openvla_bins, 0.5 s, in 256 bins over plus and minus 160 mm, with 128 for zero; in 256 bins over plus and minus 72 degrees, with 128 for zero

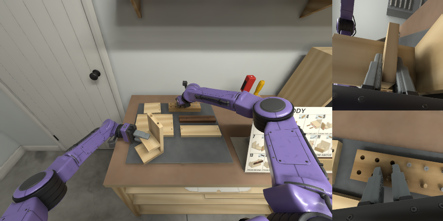R 90 -40 855, -20 23 95, 94 -24 26, 19. L -89 132 625, 95 21 -22, 0 73 68, 22. Base. Head -15 43. Camera 612, 0 -73 -68

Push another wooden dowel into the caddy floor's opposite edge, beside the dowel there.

128 126 126 128 128 128 0 128 128 128 128 128 128 0 128 128 128 128 128
